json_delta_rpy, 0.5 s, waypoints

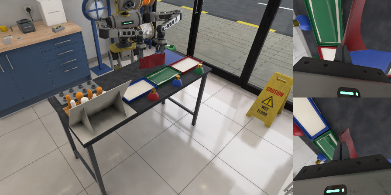R 396 10 162, 24 0 -97, -97 1 -24, 4. L 398 211 162, 24 -1 -97, -97 1 -24, 4. Base. Camera 1785 -609 967, -69 33 -64, 43 90 0

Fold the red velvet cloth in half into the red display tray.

{"right": {"position": {"x": 0.0, "y": -0.2, "z": 0.0}, "rotation": {"roll": -0.1, "pitch": 0.1, "yaw": 0.2}, "grip": 0.05}, "left": {"position": {"x": 0.0, "y": 0.2, "z": 0.0}, "rotation": {"roll": 0.1, "pitch": 0.3, "yaw": 0.4}, "grip": 0.05}, "base": {"forward": 0.0, "left": 0.0, "turn_left": 5.4}}
